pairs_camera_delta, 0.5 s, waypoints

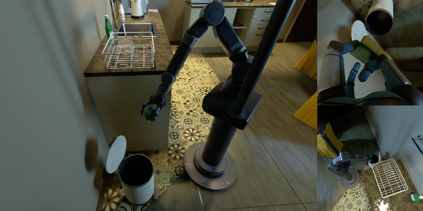R -48 59 979, -41 84 36, 26 49 -83, 73, tips 0 -43 147, -20 0 94, 0 46 147, -52 0 147. Camera 1423, 0 -76 -65

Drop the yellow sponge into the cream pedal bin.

position x=-43 y=+132 z=+42 rotation rx=+1.1 ry=+0.9 rz=-0.1 grip=-15 thumb thumb_x=+0 thumb_y=+4 thumb_z=+0 index index_x=+0 index_y=+0 index_z=+1 middle middle_x=+0 middle_y=-7 middle_z=-1 ring ring_x=+0 ring_y=+0 ring_z=+0
